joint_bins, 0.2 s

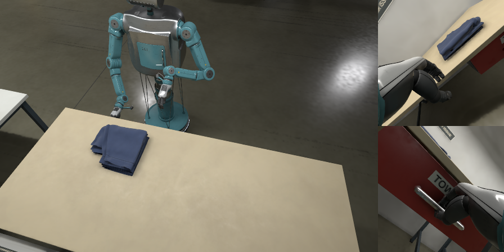R joints 18 19 -53 53 -100 -44 144, 516 -210 690, 71 -1 -71, 71 0 71, 0, tips 14 37 122, 20 46 122, 5 46 121. L joints 15 33 -43 135 -8 -85 53, 408 154 902, 21 0 -98, -98 0 -21, 40, tips 15 -20 124, 21 -74 125, 4 -74 125. Torso joints 338. Base. Camera 1312 554 1951, -59 -14 -80, -24 97 1

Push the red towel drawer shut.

126 129 128 131 128 127 127 0 126 118 134 128 133 131 128 128 128 128 128 128 128 128 128 128 126 128 133 128 128 124 128 128 124 128 128 128 128 128
